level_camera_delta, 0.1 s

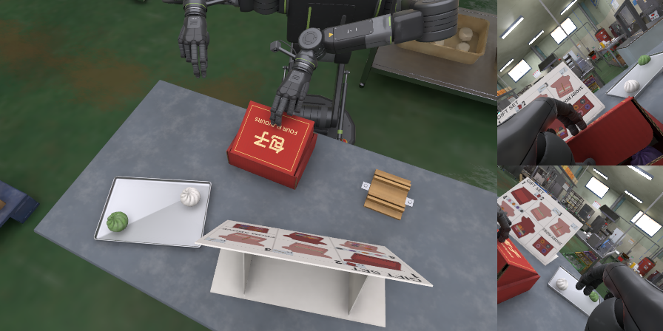R -164 653 727, -1 90 -43, -1 -43 -90, 66, tips 15 6 125, 24 87 125, 6 87 125, -10 40 66, -21 39 60. L 53 733 601, -22 87 -45, 38 50 78, 40, tips 15 -21 124, 24 -76 125, 6 -76 125, -10 -41 62, -21 -39 56. Base. Camera 857, -4 85 52, 100 5 0

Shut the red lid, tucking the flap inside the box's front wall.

R500500500t500500500i500500500m500500500r500500500l500500500 L501508501494500503484t501496500i500501500m500503500r500500498l500500499 B500500500
